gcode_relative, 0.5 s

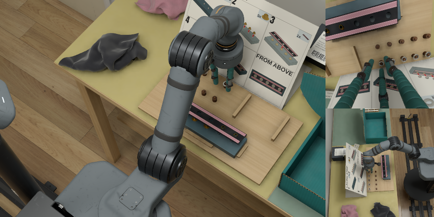R 600 59 913, -1 0 -100, -50 86 0, 38. Camera -178 -441 2362, 35 36 -86, 60 -79 -8

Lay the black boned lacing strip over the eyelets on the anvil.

G91 G1 X9.9 Y2.4 Z-10.6 A-0.2 B-0.3 C-0.1 S30.1
